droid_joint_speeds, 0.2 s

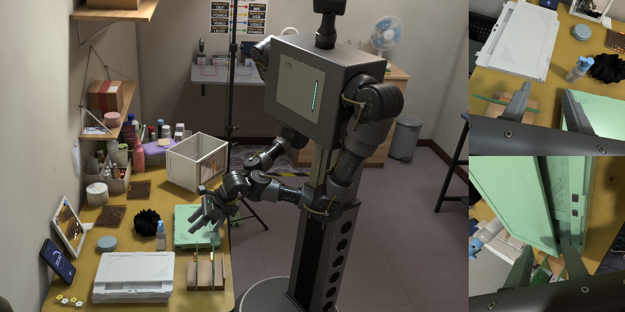R joints -27 -6 -7 100 -4 -29 -72, 359 -140 62, 69 20 -70, -71 33 -62, 40. L joints 3 -8 -43 96 29 -59 -14, 487 -45 184, 61 -28 -74, -42 -91 0, 46. Torso joints 934. Base. Camera 993 959 1091, -48 -73 -49, -85 52 5

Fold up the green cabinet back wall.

[0.16, 0.00, 0.01, -0.21, 0.01, 0.06, 0.01, 0.64, 0.00, 0.00, -0.01, 0.01, 0.02, 0.00, -0.01, 0.58, 0.000, 0.000, 0.000, 0.00]
